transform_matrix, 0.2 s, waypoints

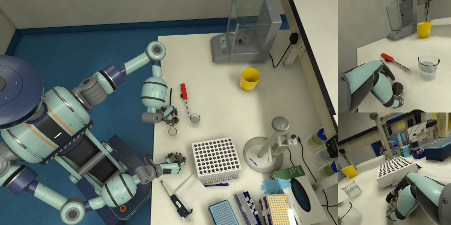R 456 339 917, -34 72 -60, 91 42 0, 34, tips 15 13 124, 15 80 126, 6 44 74, -10 40 66. L 295 480 923, 29 17 -94, 49 -87 -1, 34, tips 15 -13 124, 15 -81 125, 6 -44 74, -10 -40 66. Camera 760 98 2094, -39 29 -88, 70 71 -7
right matrix: -0.252 0.907 -0.336 0.456 0.549 0.420 0.722 0.339 0.797 -0.003 -0.604 0.917; gripper: 0.034; thumb: 0.015 0.013 0.124; index: 0.015 0.080 0.126; middle: 0.006 0.044 0.074; ring: -0.010 0.040 0.066
left matrix: 0.826 0.486 0.287 0.295 0.456 -0.874 0.167 0.480 0.331 -0.007 -0.943 0.923; gripper: 0.034; thumb: 0.015 -0.013 0.124; index: 0.015 -0.081 0.125; middle: 0.006 -0.044 0.074; ring: -0.010 -0.040 0.066

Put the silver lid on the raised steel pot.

right matrix: -0.254 0.906 -0.339 0.456 0.548 0.424 0.721 0.339 0.797 -0.003 -0.604 0.911; ring: -0.010 0.040 0.067
left matrix: 0.826 0.486 0.287 0.295 0.457 -0.874 0.167 0.480 0.332 -0.007 -0.943 0.923; thumb: 0.015 -0.014 0.124; ring: -0.010 -0.040 0.065
